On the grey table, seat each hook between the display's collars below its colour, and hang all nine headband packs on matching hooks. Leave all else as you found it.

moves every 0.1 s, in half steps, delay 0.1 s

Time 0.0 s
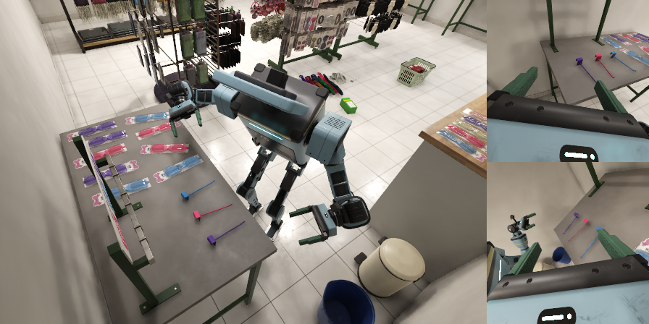C548 R448689464531532411411542484110e437719574 L554709362406528483487517598110e630753415

hold
R500496500 L500496500e509492501
R500486500e500492496 L500484500e523476501
R502472501e500484493 L500472500e533458500
R502460501499500502500e499472494 L500460500e535446501
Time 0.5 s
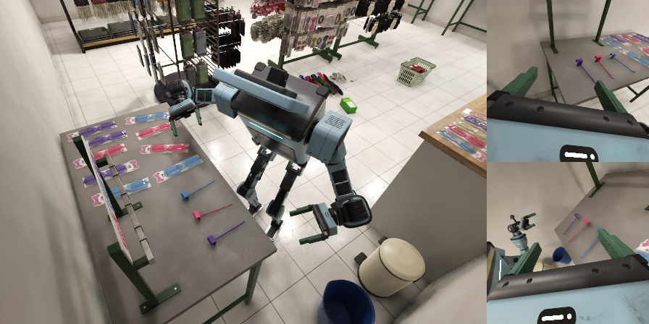C548 R448686464531532411411542484110e437718573 L554706362406528482487517598110e632751415

R500450500e496460495 L502450501499500502500e532438499
R500444500e493452496 L502442501e529436495
R500448500500500500500e495454497 L500446500e522440495
R500454500e499458497 L500454500e515446498
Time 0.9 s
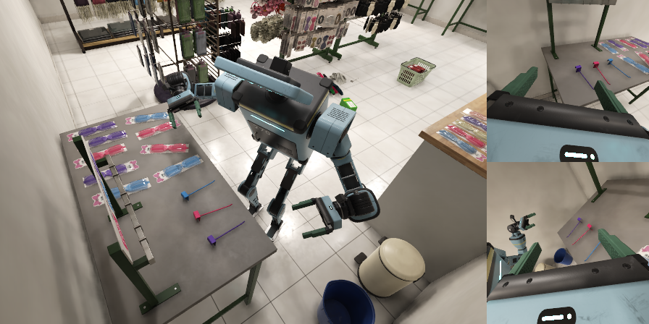C548 R448675464531532410410541484110e436710572 L554695362405527482487518597110e639738414

R500456500e501460498 L500458500e513448501
R500456500e503460499 L500456500e512448503
R502458501e504458500 L500456500e511446505
R502454501499500502500e505456503 L500454500497500501500e513444506
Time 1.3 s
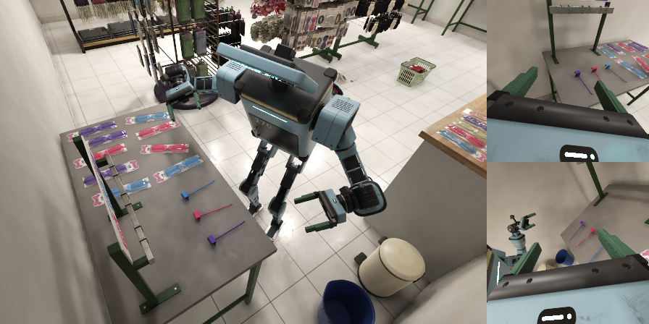C548 R448665464531532410410541484110e435701571 L554685362405527482487518597110e642726414

R500454500e505454503 L500454500e513444506
R499458502e505456503 L502458501500500500500e513444506
R500460500e505456503 L500460500e513444506
R500464500e507456504 L500464500e515444507
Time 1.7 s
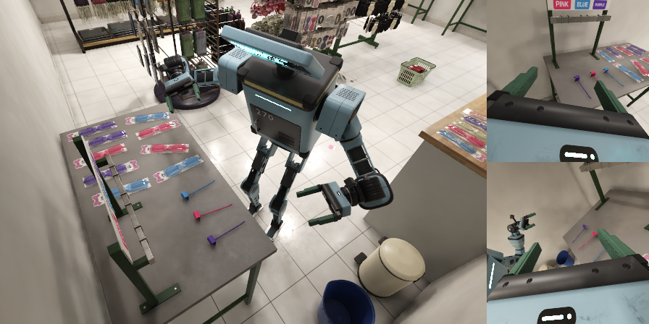C548 R448656465531532410410541484110e436691572 L554675362405527482487519597110e644713415

R500468500501500498500e508458505 L500470500e515446510
R498482499e512466508 L500484500503500499500e515452514
R498496496503500499500e508480505 L498498499504500498500e515464510
R498504496503500499500 L499506497e512482503
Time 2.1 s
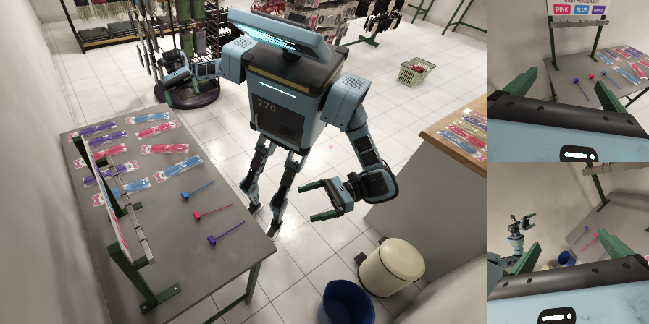C548 R448650465531532410410541484110e438682573 L554669362405527482487518598110e648702417

hold
hold
hold
hold
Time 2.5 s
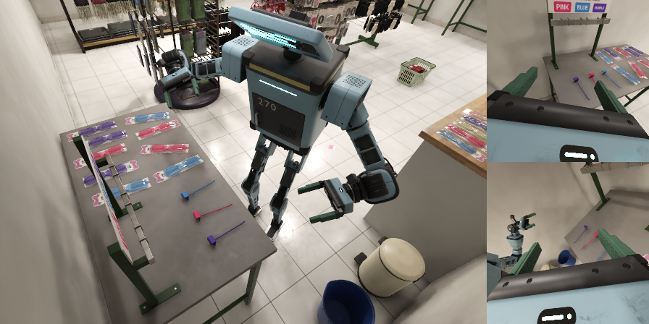C548 R448651464531533411411542484110e438681573 L554671362406528483487517598110e649700418

B501501501
B502505504
B504510507
B507516511
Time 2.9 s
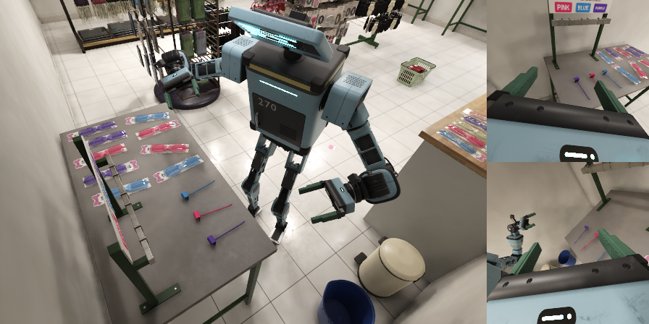C548 R449651462532533411411542484110e438681572 L556670361406528482486517598110e650700417

B509521515
B510525518
B512528521
B513531523
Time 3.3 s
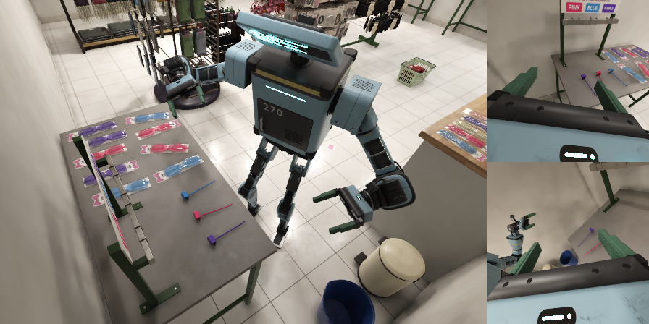C548 R456651448536533413412542479110e441681559 L568670352407528477482517597110e658700414

B514534525
B515536526
B516537527
B516537527
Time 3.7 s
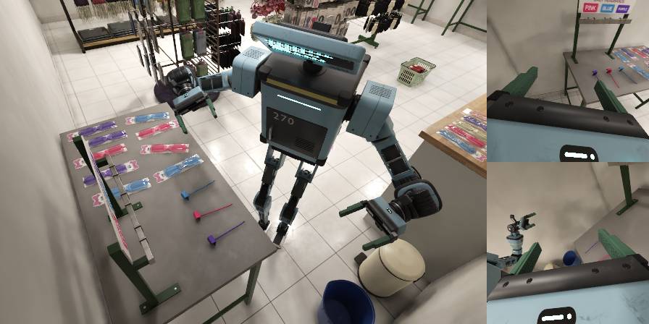C548 R470651427542533416413542473110e445681537 L588670339409528470474517595110e673700408

R499500502 B515537527
B515536526
B514534525
B513532524
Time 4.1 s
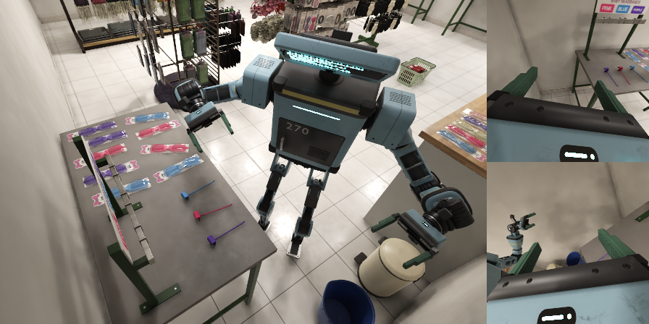C548 R485651406549533419416542466110e452681513 L611670328411528463467517593110e690700403

B512528521
B511524518
B509520515
B506516512
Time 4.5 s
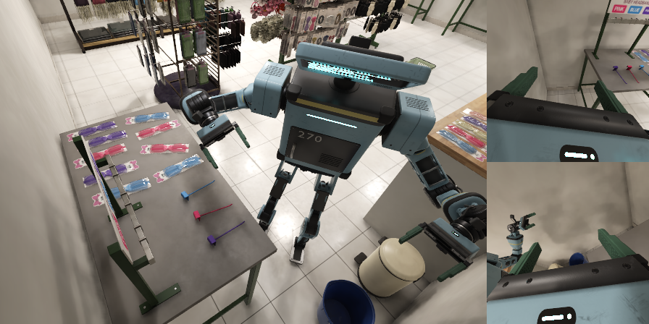C548 R498651390554533422418542461110e459681494 L628671320414528458461517591110e703700400

B504511508
B503506504
hold
hold
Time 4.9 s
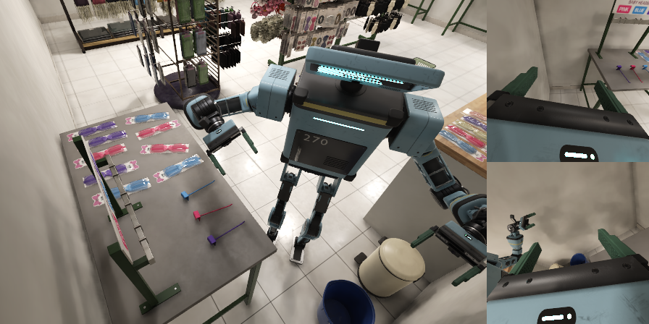C548 R503650385555533423419542459110e462681487 L635670318415528456459517590110e709700399

hold
hold
hold
L500500500
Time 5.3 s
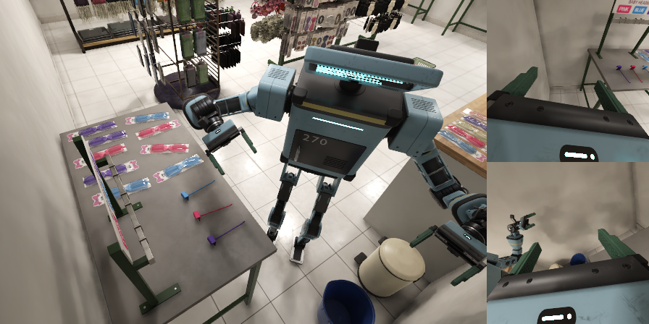C548 R503651386555533423419542459110e462681487 L634670318415528456459517590110e709700399

hold
hold
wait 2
R503498499498498499500
R508496498498496496500
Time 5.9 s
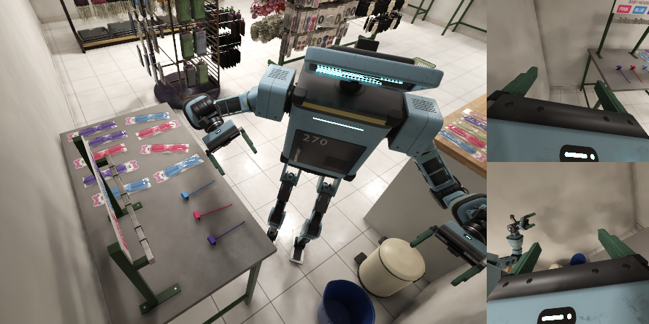C548 R503651385556533423419542459110e462681487 L634670318415528456459517590110e709700399

R515492495497496493500
R519488493494494491500e497498493
R524484492490490489500e498500492
R528480489490488486500e499502487
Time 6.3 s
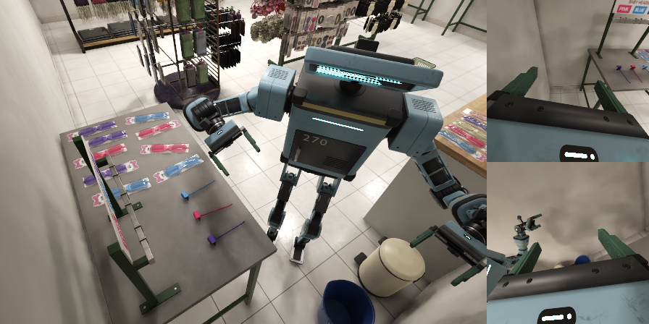C548 R506649384560527425423544454110e462682486 L634671318415528456459517590110e709700399

R533474490489488484500e499502483
R534474488490488479500e499504483
R535470487489488476500e499504480
R533466486487488475500e498504477
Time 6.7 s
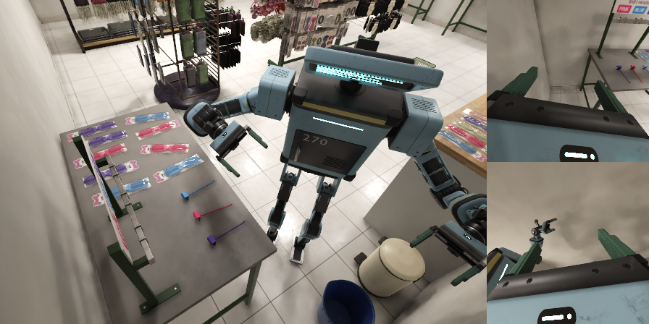C548 R513643382570512429434550443110e462682482 L634670318415528456459517590110e709700399

R532464483487490473500e499504476
R530464479489492469500e499504476
R526462478490494467500e498502473
R522466474491496466500e498502470
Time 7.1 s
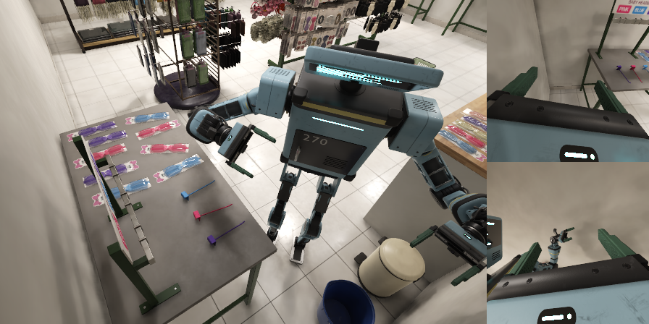C548 R520635378575490435450557434110e461682477 L634670318415528456459517590110e709700399

R518470469495498466500e498500470
R512474463498500466500e499496468
R507482455503504466500e499496468
R503494447509510468500e497496467
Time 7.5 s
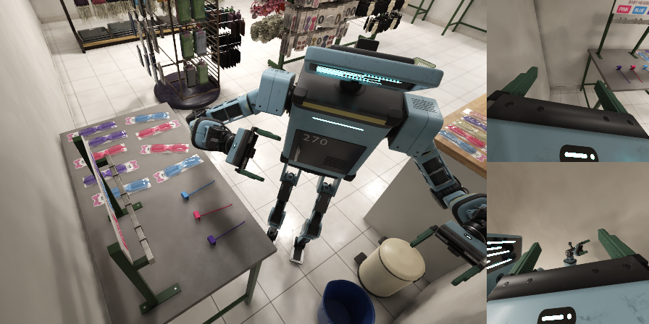C548 R524629370571469436467565432110e461682470 L634670318415528456459517590110e709700399

R501506443512512470500e497492467
R498520440517514473500e497490467
R497534434522518476500
R498550432527520480500e497486467
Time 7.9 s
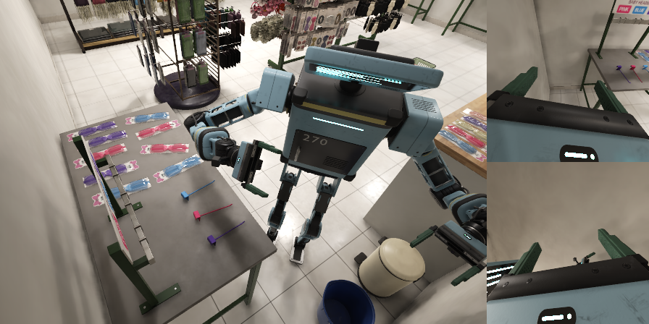C548 R523631357556463426476578442110e460681463 L634670318415528456459517590110e709700399

R499566435533522486500e496482469
R498586437538522493500e496480469
R496600443540522500500e496480469
R494610454544522505500e497478472
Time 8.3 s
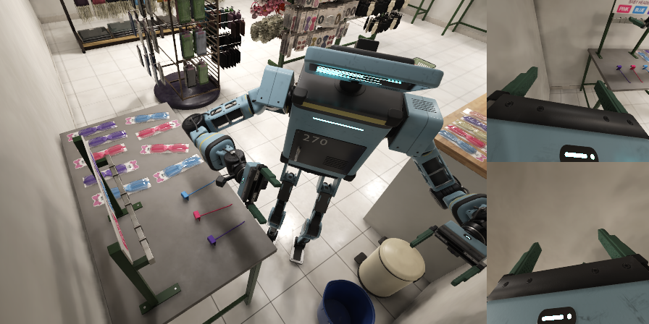C548 R523647343540478411477592467110e460678456 L634670318415528456459517590110e709700399

R494620465547522509500e497476472
R491630477550522515500
R487634491551520521500
R482630505550518522500
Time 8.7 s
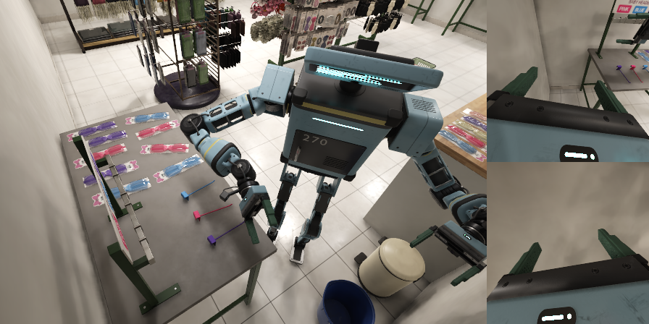C548 R521674336525513404467594505110e459673449 L634670318415528456459517590110e709700399

R476632518550516525500e498474477
R470626533551514528500e497468479
R463614543550512530500e497472482
R462606552548510528500e499476483
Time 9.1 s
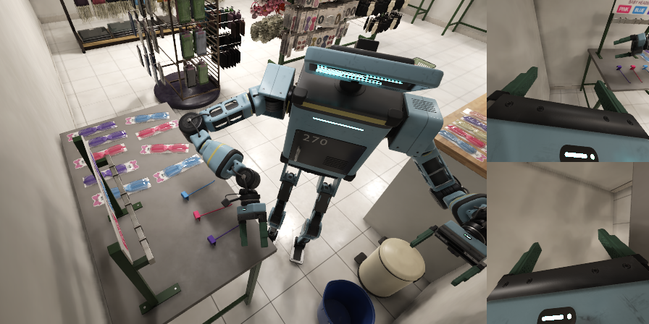C548 R515701341508551414454578542110e459668445 L634670318415528456459517590110e709700399

R459594557547508527500e498476485
R454580561544506528500e500476486
R454572565544506528500e499480487
R455558564540504526500e500480488
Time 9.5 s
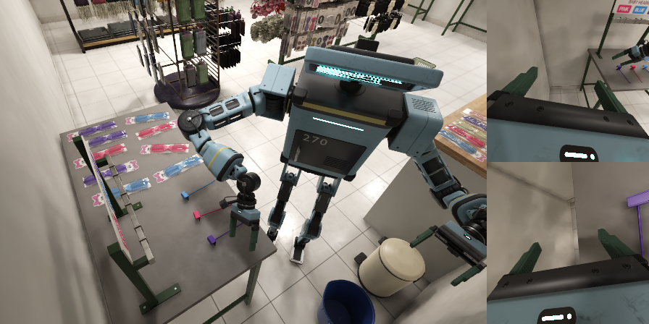C548 R506721354489576436443548567110e458663442 L634670318415528456459517590110e709700399

R457548560537504524500e500482488
R460536555532504520500e501482491
R465530551529502518500e500486493
R468520546525502516500e499486494
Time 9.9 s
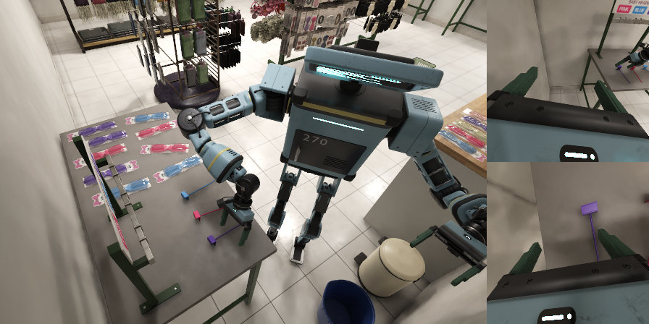C548 R497731366474587459440519578110e458659440 L634670318415528456459517590110e709700399

R474518540521502511500e500492496
R479510529517502511500e499492497
R484506521512502508500e500494496
R491504513507500504500
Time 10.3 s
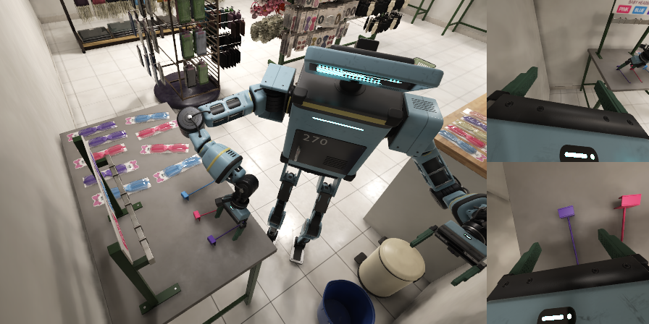C548 R492734374466590472440502580110e458657439 L634670318415528456459517590110e709700399

hold
hold
hold
R494520491500502500460
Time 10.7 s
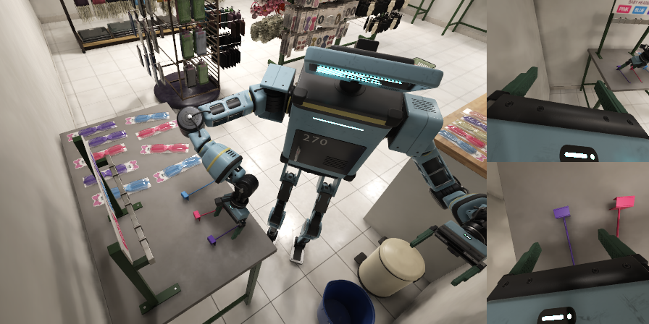C548 R491734375465590474440500580110e458657439 L634670318415528456459517590110e709700399

R487540482501502498460
R482554479501500498460
R480556480500500500460
R481550485500500500463
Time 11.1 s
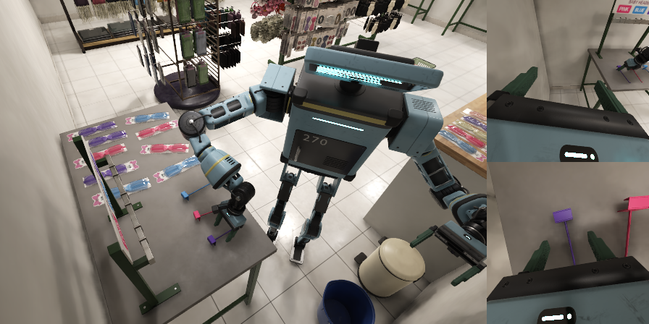C548 R488743372465590474440500580066e460660437 L634670318415528456459517590110e709700399

R486538489
R493520493
R498508499
hold
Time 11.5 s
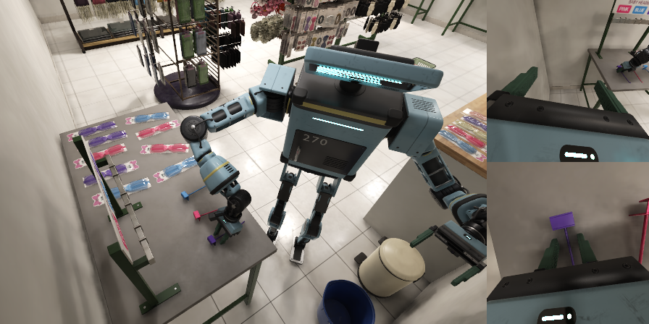C548 R486750370465590474440500580036e461663435 L634670318415528456459517590110e709700399

R499502502500500500464
hold
hold
hold
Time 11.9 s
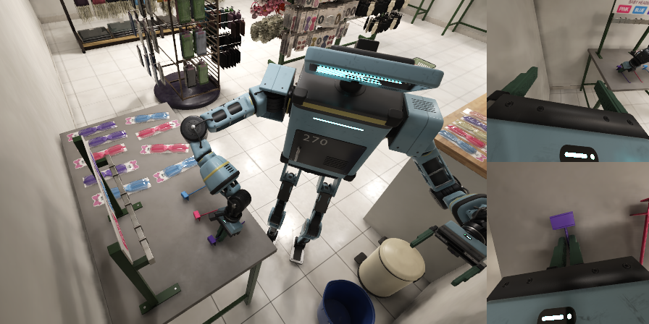C548 R486750370465590474440500580004e461663435 L634670318415528456459517590110e709700399

hold
hold
R498482499 L506516502500496504500
R494462501500500500500 L516536505500492512500
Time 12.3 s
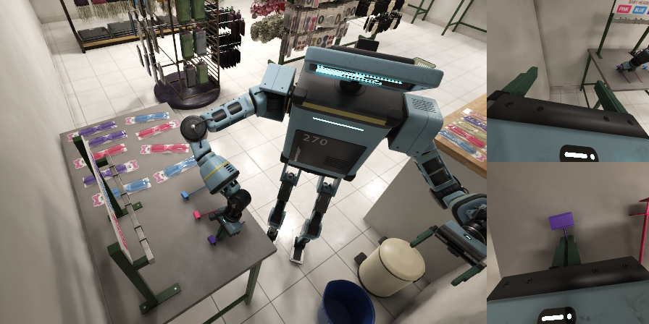C548 R486750370465590474440500580003e461663436 L634671318415528456459517590110e709700399

R481440507 L532558513500484514500
R460430517501502498500e475454543 L546572517499476516500
R444426524502504497500 L559578523499472513500
R437428528502504497500 L567580526499470509500
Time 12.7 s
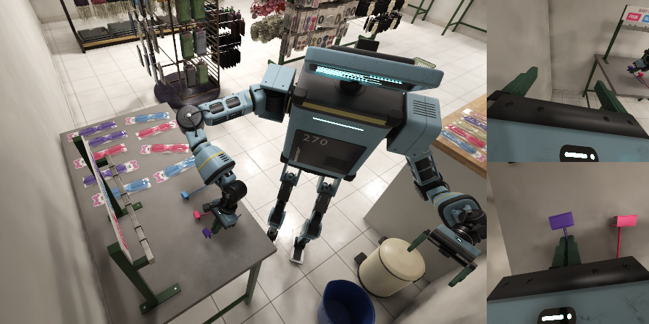C548 R480736372466591475441500581003e457657441 L642684321419518444446512583110e704709415

R433428531502502497500 L572578532501468506500
R431426530502502497500 L576570537502468501500
R434428529502502497500 L580564542502468497500
R434428529504502498500 L581562545504468493500
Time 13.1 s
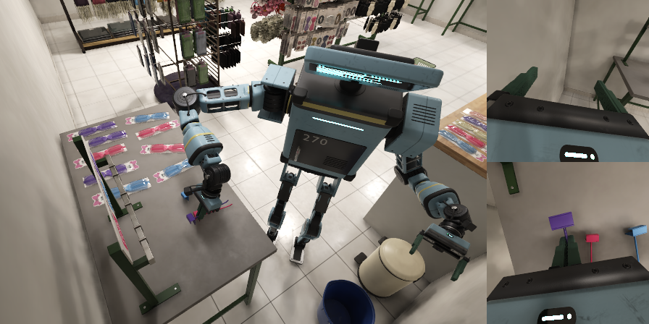C548 R465721379468592476443501582003e453649457 L658700328434516427427510568110e697715440

R434428529504502498500 L582558550504470490500
R432426528502502497500 L583554553505470489500
R434426529502502497500 L580546556506472487500e461484575
R434426529504502498500 L574538555504474486500e465482566
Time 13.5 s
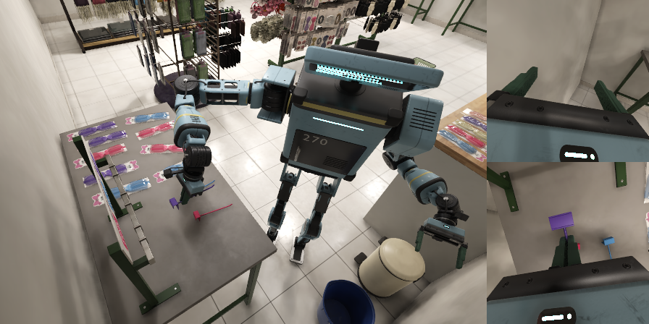C548 R451705386470593479444501583003e451644471 L676712339454523414415514550110e689713460

R434428529504502498500 L554526542504482490500e476484549
R435428527504502498500 L537516528503488492500
R435426527503502499500 L517506514
R435426527504502498500 L505504503501498498500
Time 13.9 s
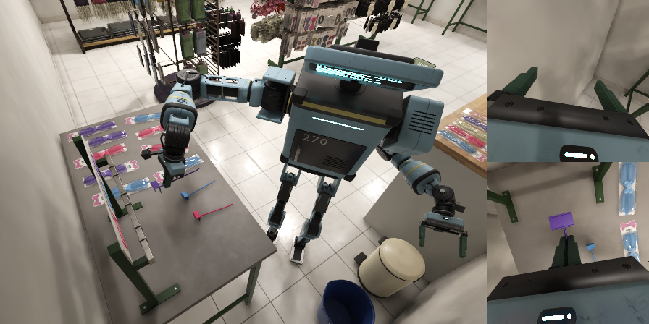C548 R437689392472594481445500583003e452642479 L687717348466527410410519540110e684710471

R435424527504502498500
R435424527504502498500
R439430525503502499500
R442438520503502499500
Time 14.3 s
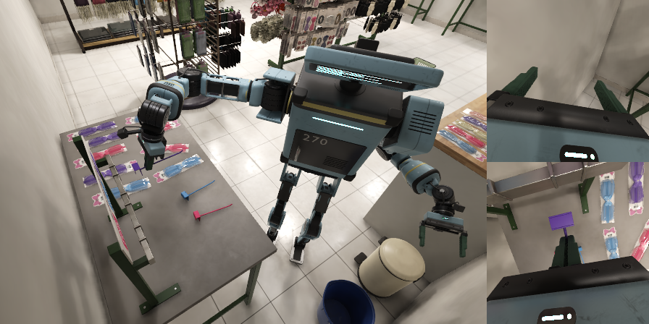C548 R423672399474595484446499584003e452640481 L687717348467528410410520539110e683709471

R452460508503502499500
R467480493
R481494493
R493498496
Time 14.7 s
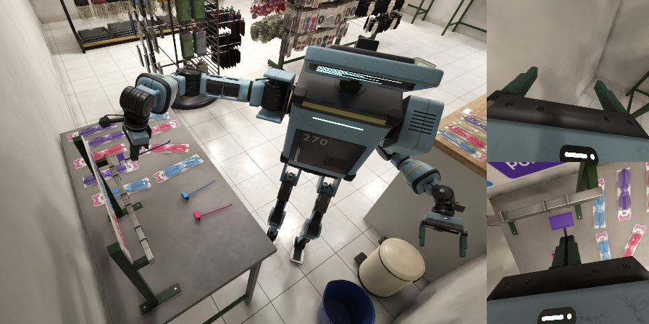C548 R414665400474596486446498584003e452638477 L687717348466528410410519539110e683709471

hold
hold
R493508488
R486516477498500499500e499494483
R478520474e500490481
